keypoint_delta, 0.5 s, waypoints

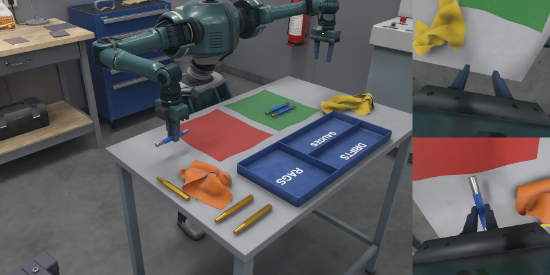R -116 599 1070, 0 100 -1, 70 0 -71, 16. L 484 499 1556, 0 100 -2, -67 1 74, 50. Base. Camera 665, -1 49 87, 100 2 0

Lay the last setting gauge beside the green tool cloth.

R639493625511499492488500514 L500500500 B500500500
